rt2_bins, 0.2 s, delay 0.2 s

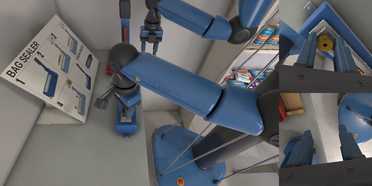R 319 -317 146, 0 0 -100, -100 1 0, 46. L 432 -12 103, 0 0 -100, 58 -81 0, 32. Base. Camera 423 260 518, -8 -65 -76, -100 7 5

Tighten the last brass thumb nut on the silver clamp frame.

0 128 128 128 128 128 128 131 128 128 128 128 128 209 168 128 128 128
